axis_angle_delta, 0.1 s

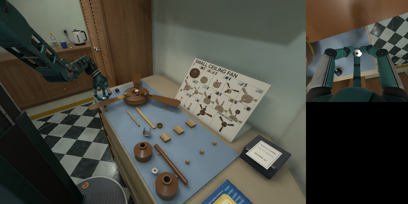R 157 425 46, 0 0 -100, -94 35 0, 18, tips 0 -17 151, 15 9 151, -15 9 152. Base. Camera 441 -378 566, 3 81 -58, 100 -6 -2

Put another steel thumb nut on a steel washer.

position: 0.0 0.0 0.9; rotation: 0.95 0.10 0.31 0.1; gripper: 0.3; thumb: 0.0 1.3 -0.7; index: -1.7 -1.0 -1.0; middle: 1.9 -1.1 -1.2
base: 0.0 0.0 0.0
